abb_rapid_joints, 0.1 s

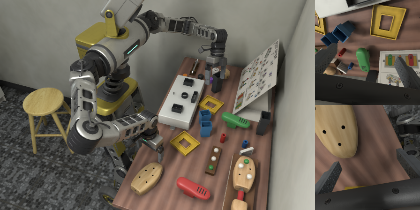R joints 93 53 -125 129 -111 64 0, 304 -200 76, 0 1 -100, -99 17 0, 106. L joints 34 61 -27 118 79 -91 24, 407 258 192, 17 -29 -94, 31 92 -23, 110. Torso joints 465. Base. Camera 676 -782 1037, -35 62 -70, 87 49 -1
T_ROB_R: MoveAbsJ [93.3,53.1,-125.3,129.4,-110.7,63.5,0.1], vmax, fine, tool0;
T_ROB_R: g_MoveTo 106.0;
T_ROB_L: MoveAbsJ [33.5,60.8,-27.3,117.6,78.9,-90.9,23.9], vmax, fine, tool0;
T_ROB_L: g_MoveTo 110.0;
Set_torso [464.5];
Set_base [0.0,0.0,0.0];

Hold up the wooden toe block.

T_ROB_R: MoveAbsJ [94.8,55.8,-125.4,129.1,-109.1,63.8,-3.5], vmax, fine, tool0;
T_ROB_L: MoveAbsJ [33.5,60.8,-27.3,117.7,78.9,-90.9,24.0], vmax, fine, tool0;
